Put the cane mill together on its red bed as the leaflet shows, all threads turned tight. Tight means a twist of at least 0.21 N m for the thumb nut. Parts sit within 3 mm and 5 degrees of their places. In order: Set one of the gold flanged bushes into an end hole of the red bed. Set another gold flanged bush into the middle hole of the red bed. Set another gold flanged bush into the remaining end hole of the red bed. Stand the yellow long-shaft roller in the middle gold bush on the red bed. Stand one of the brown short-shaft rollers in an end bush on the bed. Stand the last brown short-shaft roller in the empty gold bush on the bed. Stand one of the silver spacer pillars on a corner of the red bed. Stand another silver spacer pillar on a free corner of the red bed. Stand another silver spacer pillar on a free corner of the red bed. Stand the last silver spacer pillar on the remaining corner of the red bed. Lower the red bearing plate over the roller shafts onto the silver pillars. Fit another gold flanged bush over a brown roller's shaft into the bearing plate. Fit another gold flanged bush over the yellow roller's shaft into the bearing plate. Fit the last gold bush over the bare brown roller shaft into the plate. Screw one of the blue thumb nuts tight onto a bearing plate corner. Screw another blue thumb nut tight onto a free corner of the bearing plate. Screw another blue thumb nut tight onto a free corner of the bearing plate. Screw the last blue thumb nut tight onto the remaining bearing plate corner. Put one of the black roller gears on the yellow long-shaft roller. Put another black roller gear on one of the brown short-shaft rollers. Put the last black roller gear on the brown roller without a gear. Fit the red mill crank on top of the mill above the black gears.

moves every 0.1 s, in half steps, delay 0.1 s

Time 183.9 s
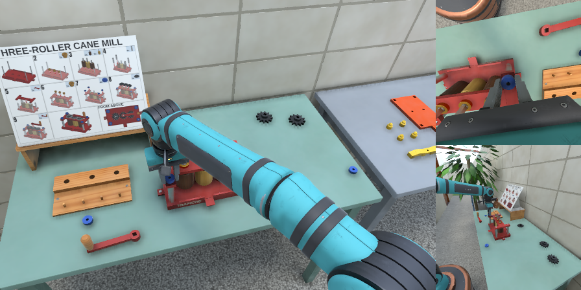C546 R469686394500600500403500477028

R500498498500650500500
R500498498500650500500
R499498498500648500500
R499498498500648500500
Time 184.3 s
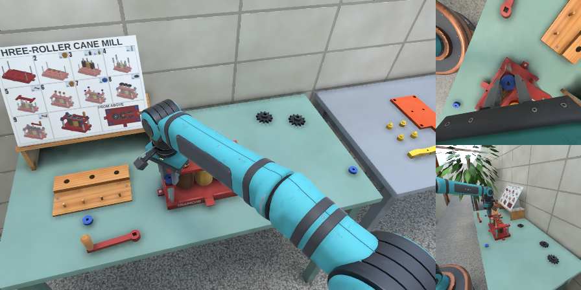C546 R469686394500600500418500557028

R500498497500648500500
R500498497500648500500
R499498497500648500500
R500498498500640500500
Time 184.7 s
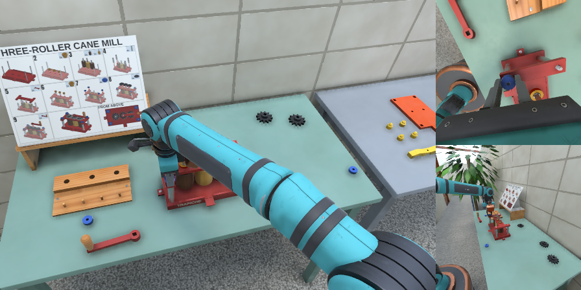C546 R469686394500600500487500599028

R500498498500602500500
R500498498500558500500
hold
hold
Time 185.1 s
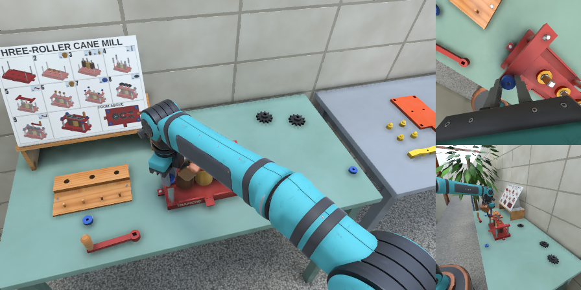C546 R469686394500600500541500591028

hold
hold
R499498498500522500500
R499498498500540500500
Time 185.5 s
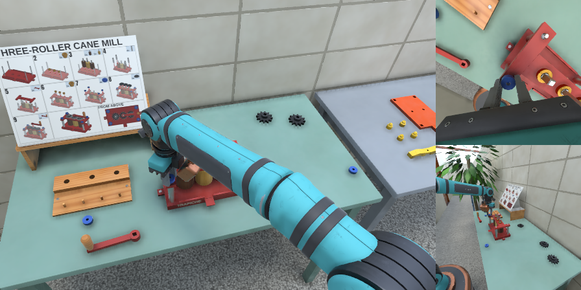C546 R469686394500600500543500590028

R499498498500540500500
hold
R499498498500510500500
hold
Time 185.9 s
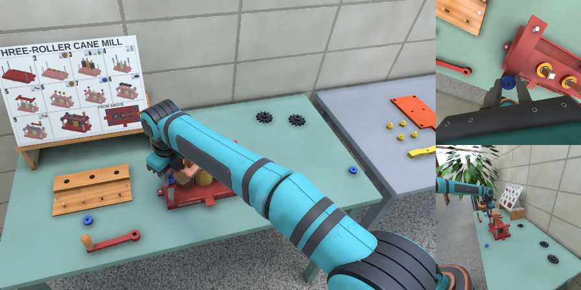C546 R469686394500600500559500581028

hold
hold
R502498499
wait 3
R500498497500478500510
R499496498500452500509
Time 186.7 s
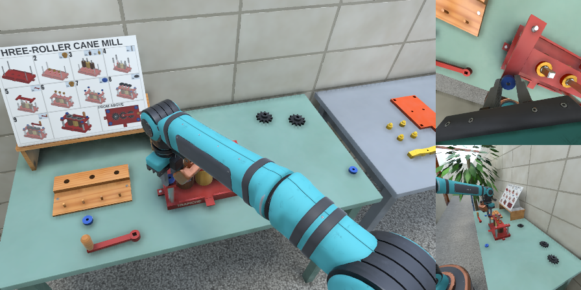C546 R469686394500600500560500580028

R499496498500416500500
R499496498500390500500
R501498497500372500500
R501498498500364500500
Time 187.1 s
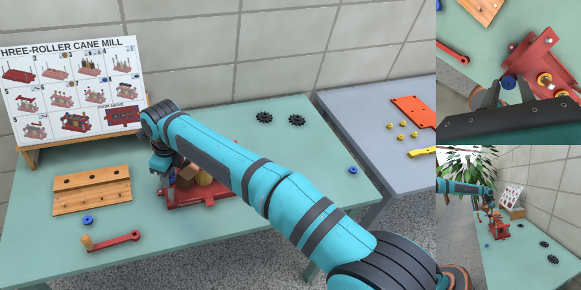C546 R469686394500600500526500596037

R502498498500362500500
R502498498500362500500
R503498499500362500500
R501498498500362500500
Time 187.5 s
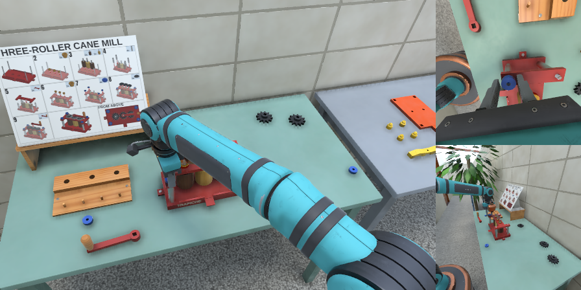C546 R469686394500600500452500588037

R501498498502362501500
R502498499501362502500
R502498499501362502500
R502498499500362500500
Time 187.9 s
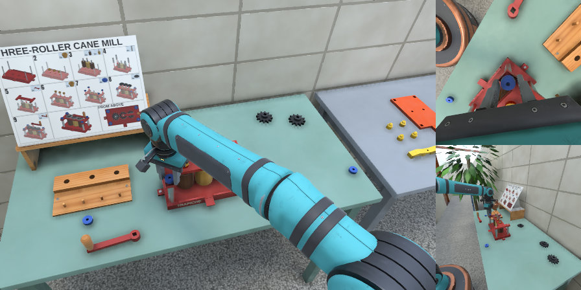C546 R469686394500600500404500528037

R500498498500362500500
R500498498500362500500
R501496498500362500500
R503496499500362500500
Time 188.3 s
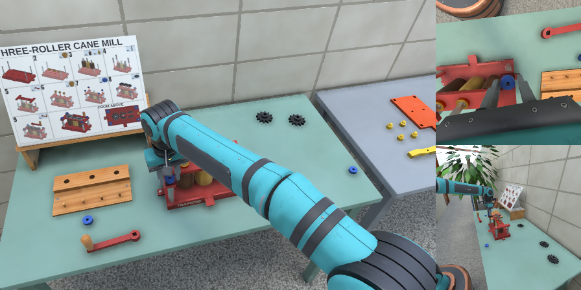C546 R469686394500600500412500452037

R501496498500362500500
R502498499500362500500
R502498499500362500500
R502498499498362501500
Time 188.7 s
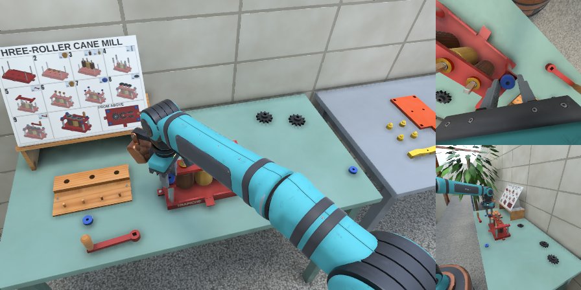C546 R469686394500600500471500404037

R502498498498362500500
R500498498500362500500
R501498498500362500500
R501498498500360500500
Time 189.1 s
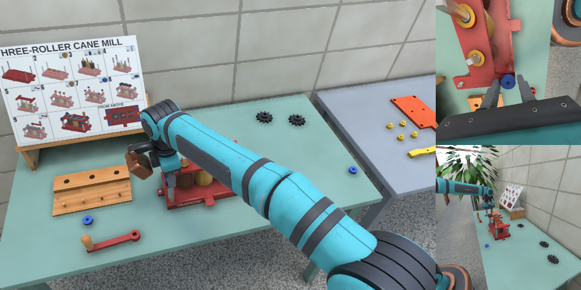C546 R469686394500600500547500412037

R501498498500360500500
R502498499500362500500
R502498499500362500500
R502498499500366500500
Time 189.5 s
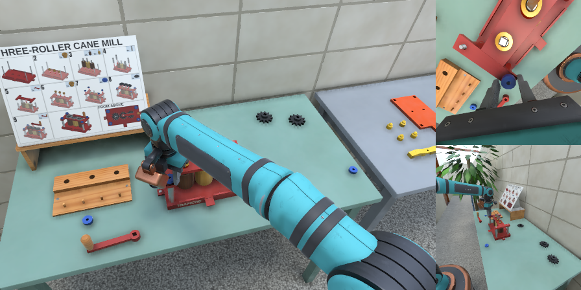C546 R469686394500600500596500471037

R502498500500384500500
R500498500500412500463
R501498498500466500500
R499498497500520500500
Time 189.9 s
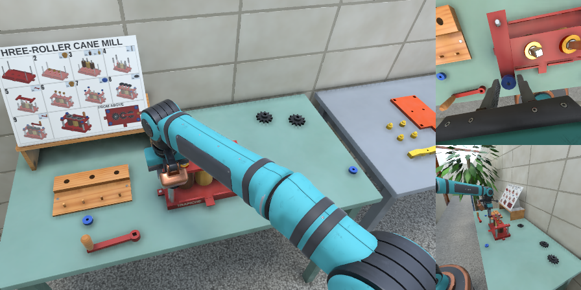C546 R469686394500600500593500537029

R499498497500576500500
R499498497500616500500
R501498498500638500500
R500498498500648500500
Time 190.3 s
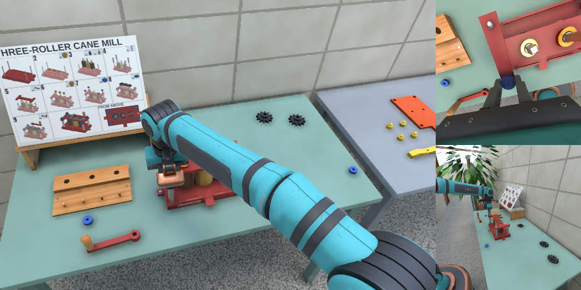C546 R469686394500600500599500512028

R500498498500650500500
R499498498500650500500
R499498498500648500500
R500498497500648500500
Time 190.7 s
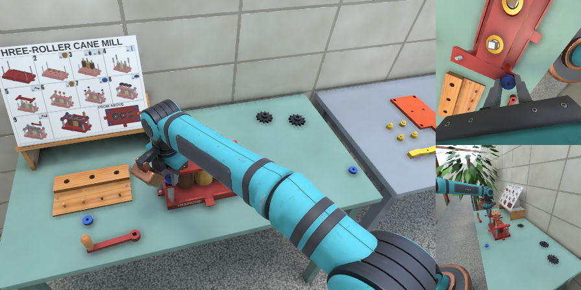C546 R469686394500600500576500435028

R500498497500648500500
R499498497500650500500
R500498498500650502500
R500498498500648502500
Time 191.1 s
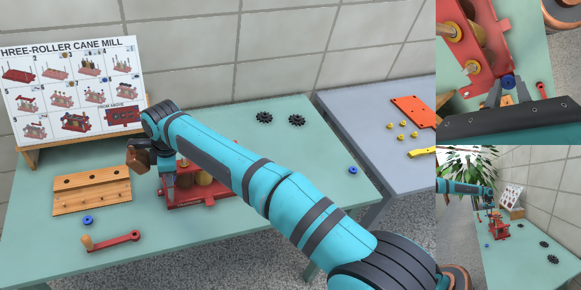C546 R469686394500600500503500400028

R500498498500648502500
R499498498500648500500
R501498497500648500500
R500498497500648500500
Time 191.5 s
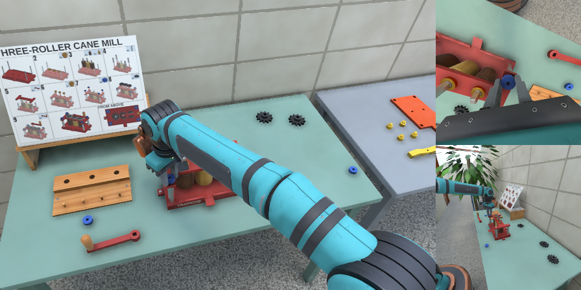C546 R469686394500600500427500431028

R499498497500648500500
R499498497500648500500
R500498498500648500500
R500498498500648500500
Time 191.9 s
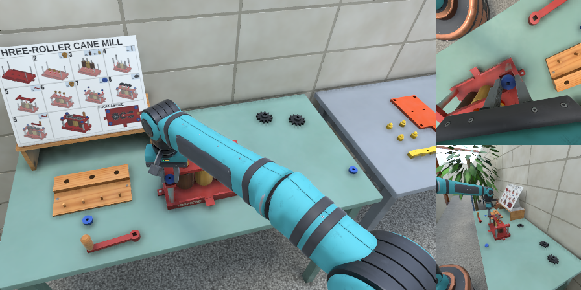C546 R469686394500600500400500508028

R499498498500650500500
R499498498500650500500
R500498497500648500500
R500498497500648500500
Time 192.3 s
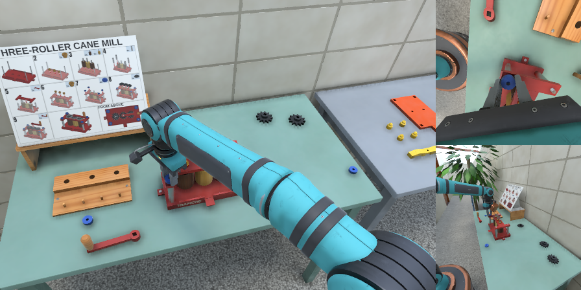C546 R469686394500600500440500580028

R499498497501648498500
R499498498502640499500
R498498498502602500500
hold
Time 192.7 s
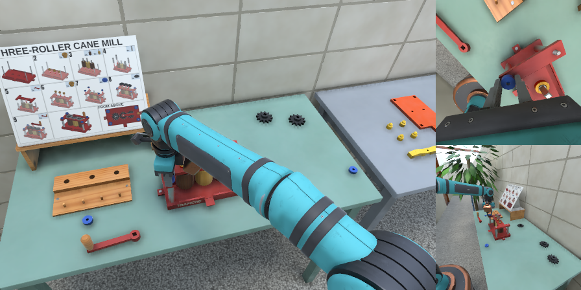C546 R469686394500600500518500598028

R499498498502522499500
hold
hold
hold
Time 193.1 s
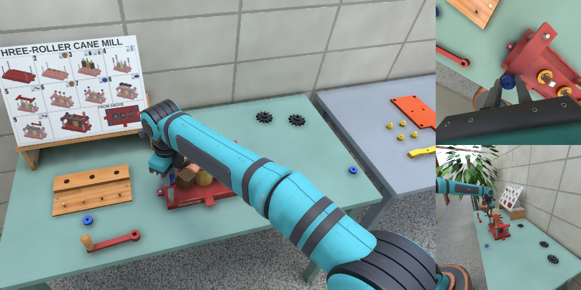C546 R469686394500600499542500591028

R499498498502522499500
R499498498502542499500
R499498498502542499500
hold
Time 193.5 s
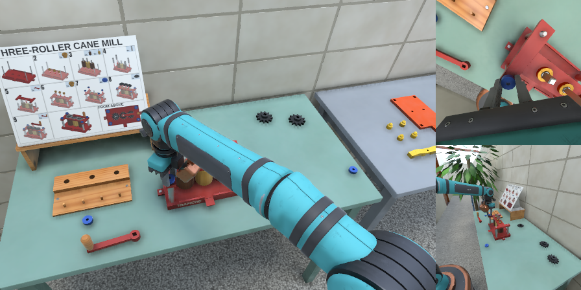C546 R469686394500600499550500586028

hold
hold
hold
R500498497500500500500
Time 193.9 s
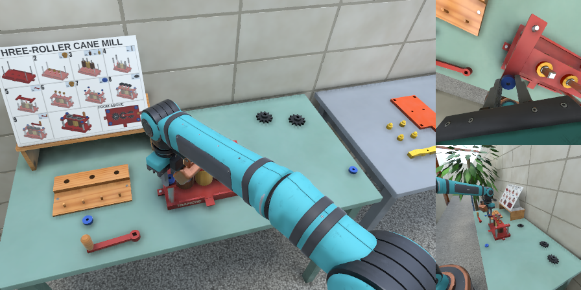C546 R469686394500600499560500580028

hold
hold
hold
R502498499500500500500
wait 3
R500498497500496500510
R500498497502474499509
R499498498502448499500
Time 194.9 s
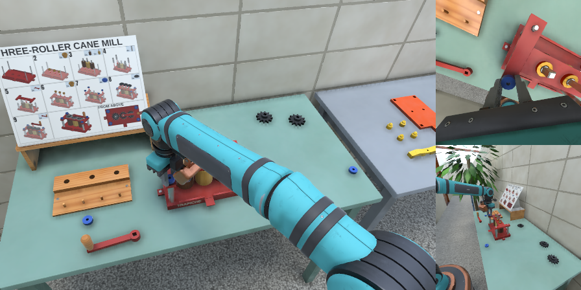C546 R469686394500600499560501580034

R499496498502412499500
R500496500500382500500
R502498499500362500500
R502498500500354502500
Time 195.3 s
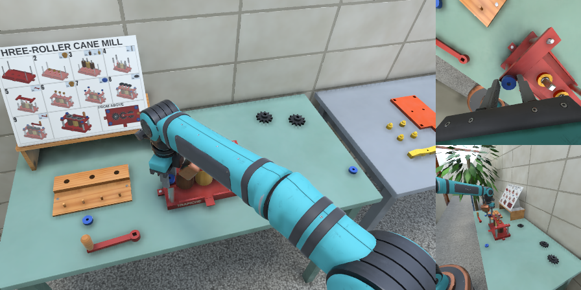C546 R469686394501600500524500597037

R502498498500352502500
R500498498500352500500
R501498498500352500500
R501498498500352500500
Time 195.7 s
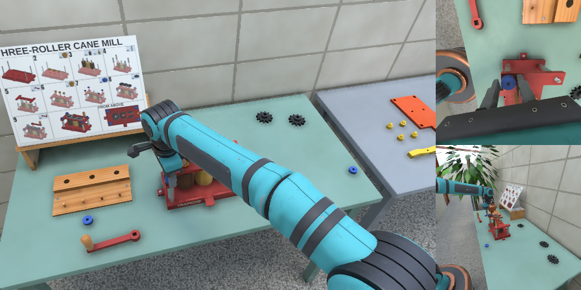C546 R469686394500600500444500583037

R501496499500352500500
R502496499501352502500
R501498497501352502500
R502498498500352502500
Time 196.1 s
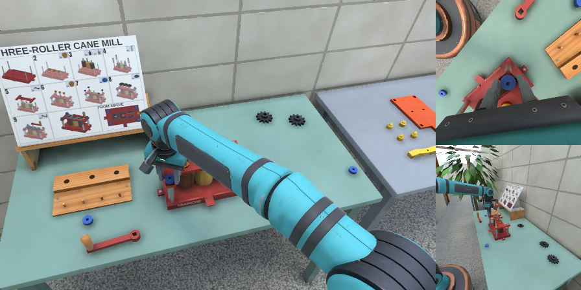C546 R469686394500600500401500514037

R502498498500352500500
R501498498500352500500
R501498498500352500500
R501498498500352500500
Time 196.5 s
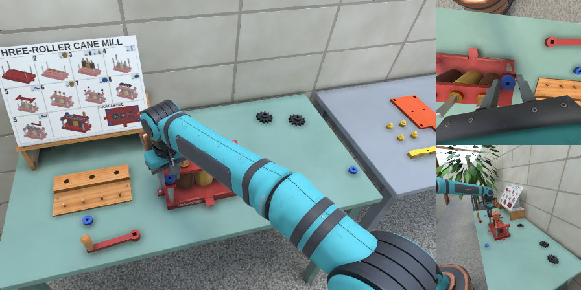C546 R469686394500600500423500436037

R502498499500352500500
R502498499500352500500
R502498500500352500500
R502498500500352500500
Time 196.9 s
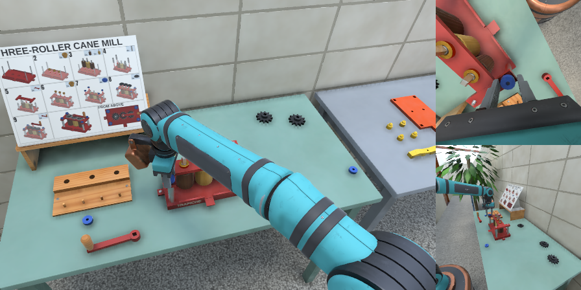C546 R469686394500600500496500400037

R500496498498352500500
R501496498498352499500
R501498498500352500500
R501498499500352500500
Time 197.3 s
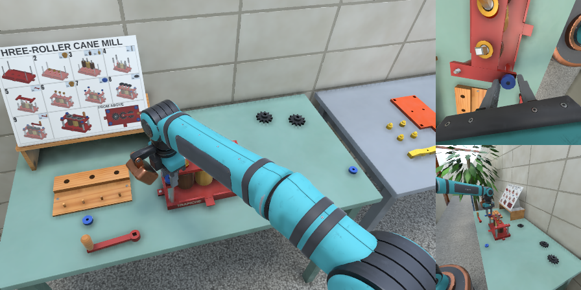C546 R469686394500600500572500430037

R502498499500352500500
R502498499500356500500
R500498500500376500500
R500498498500406500463
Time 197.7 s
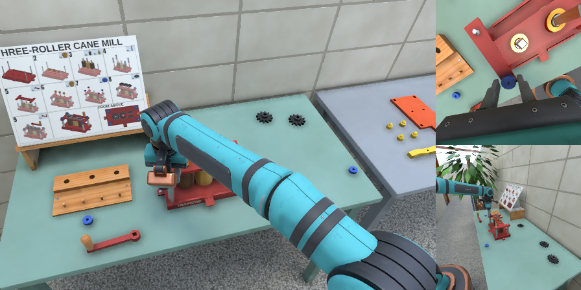C546 R469686394500600500600500506037

R500498498500462500500
R501498498500518500500
R501498498500576500500
R501498498500616500500
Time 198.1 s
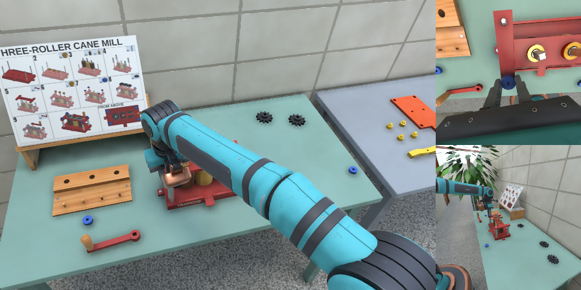C546 R469686394500600500592500539028

R501498498500638500500
R500498498500646500500
R500498498500648500500
R499498498500648500500
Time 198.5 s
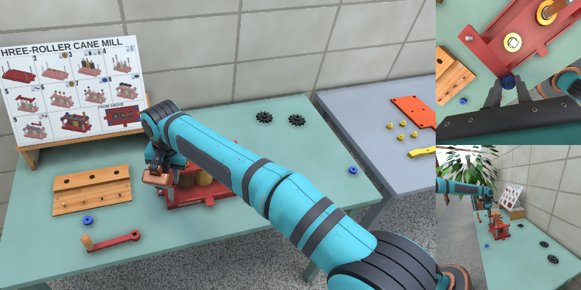C546 R469686394500600500596500471028

R499498498500648500500
R500498497500648500500
R500498497500648500500
R499498497500648500500
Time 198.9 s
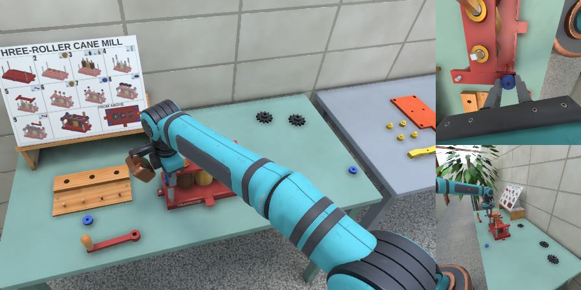C546 R469686394500600500543500410028

R500498498500648500500
R500498498500648500500
R500498498500648500500
R499498498500648500500
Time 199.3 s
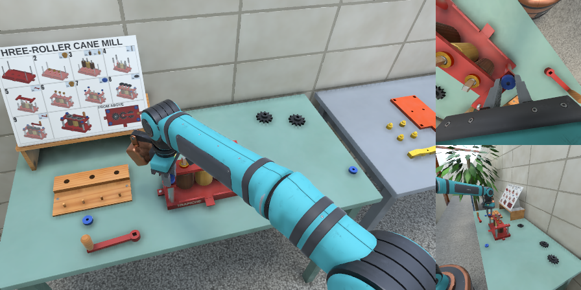C546 R469686394500600499452500412028

R501498497502648499500
R500498497501650499500
R499498497501650498500
R501498498501648498500
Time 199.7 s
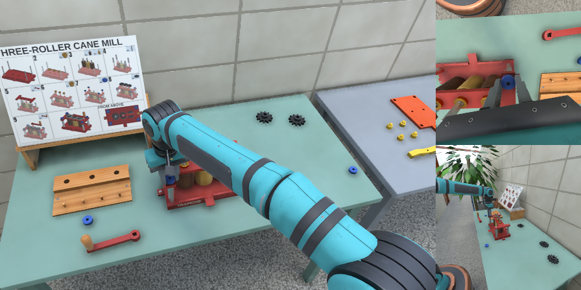C546 R469686394499600500406499467028

R500498498500648498500
R500498498500648498500
R499498498499648498500
R499498498499648498500
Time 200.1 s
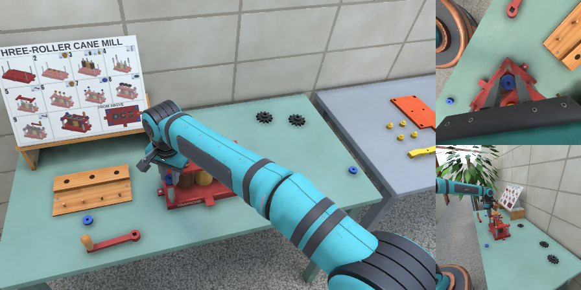C546 R469686394500600500412499548028

R500498497499648498500
R500498497498648499500
R499498497500648500500
R499498498498644500500
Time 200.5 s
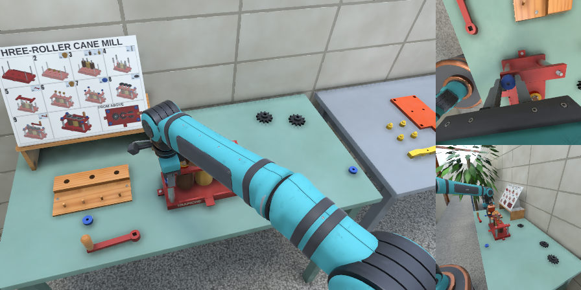C546 R469687394500600501477499597028

R500498498498626500500
R500498498500600500500
R499498498500562500500
hold
